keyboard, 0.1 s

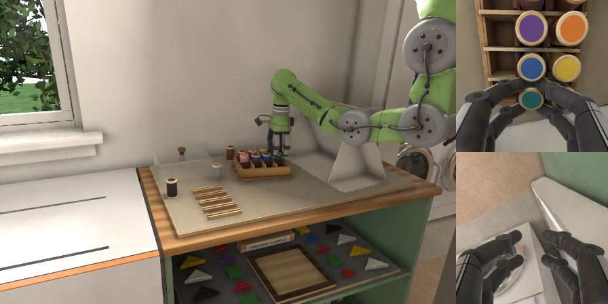R 871 413 1262, -13 96 26, -99 -14 1, 24, tips 18 -20 147, 18 20 147, -18 20 147, -18 -20 147. L 181 414 1089, -2 100 1, -16 -2 99, 9, tips 19 11 147, 18 -14 146, -18 -15 146, -18 14 146. Base. Camera 494, 0 35 94, 100 -1 0

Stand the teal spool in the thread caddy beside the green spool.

R> x1 L> thumb 0 4 0 index 0 -3 1 middle 0 -4 1 ring 0 3 1
